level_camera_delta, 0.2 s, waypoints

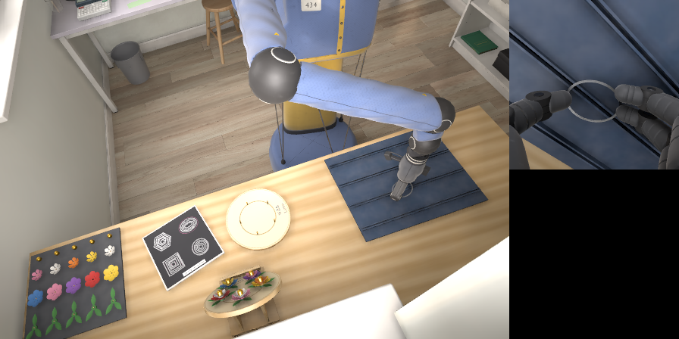R 369 1041 541, 0 100 0, 57 0 82, 52, tips 0 -38 165, 15 32 160, -15 39 168. Base. Camera 1848, -11 84 53, 99 13 0

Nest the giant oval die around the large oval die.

R500499500500500500485t500503497i500500499m500497498 B500500500
